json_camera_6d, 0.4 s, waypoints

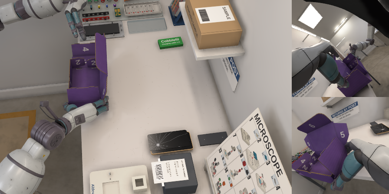R -236 23 1345, -9 -31 95, 99 -12 5, 119, tips 22 -18 149, 30 140 148, 6 128 155. L -281 -265 1439, 26 96 6, 8 -9 99, 72, tips 21 4 153, 21 -121 155, 9 -54 93. Base. Camera 1132, 0 -59 -81
{"right": {"position": [-0.236, 0.023, 1.345], "rotation": [-0.099, -0.941, -0.322, 0.991, -0.122, 0.049], "gripper": 0.119, "thumb": [0.022, -0.018, 0.149], "index": [0.030, 0.140, 0.148], "middle": [0.006, 0.128, 0.155]}, "left": {"position": [-0.281, -0.265, 1.439], "rotation": [-0.962, 0.255, 0.098, 0.078, -0.087, 0.993], "gripper": 0.072, "thumb": [0.021, 0.004, 0.153], "index": [0.021, -0.121, 0.155], "middle": [0.009, -0.054, 0.093]}, "base": [0.000, 0.000, 0.000]}

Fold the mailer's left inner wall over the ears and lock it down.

{"right": {"position": [-0.236, 0.023, 1.346], "rotation": [-0.092, -0.941, -0.326, 0.992, -0.117, 0.056], "gripper": 0.116, "thumb": [0.020, -0.013, 0.150], "index": [0.029, 0.134, 0.150], "middle": [0.006, 0.118, 0.156]}, "left": {"position": [-0.281, -0.240, 1.464], "rotation": [-0.962, 0.254, 0.098, 0.078, -0.090, 0.993], "gripper": 0.076, "thumb": [0.021, 0.007, 0.153], "index": [0.021, -0.123, 0.155], "middle": [0.009, -0.054, 0.093]}, "base": [0.001, 0.000, 0.000]}
